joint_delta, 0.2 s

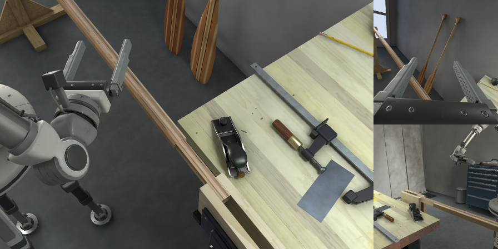R joints 93 28 28 121 61 90 26, 329 -199 1205, 69 72 -7, 72 -67 17, 80. Torso joints 359. Camera 165 -693 1757, 30 42 -86, 81 -58 0

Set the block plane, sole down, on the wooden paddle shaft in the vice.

R496495492527565450515500
